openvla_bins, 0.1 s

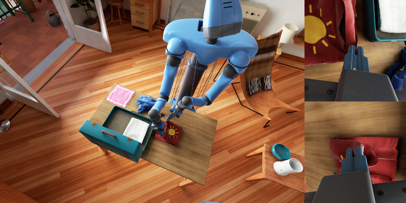R 79 261 1251, 31 77 55, -88 1 48, 4. L 136 145 1321, -58 67 46, -75 -66 0, 3. Base. Camera 1310, 4 -53 -85

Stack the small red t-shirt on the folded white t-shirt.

124 131 135 132 126 130 15 123 131 136 129 128 128 0 128 128 128
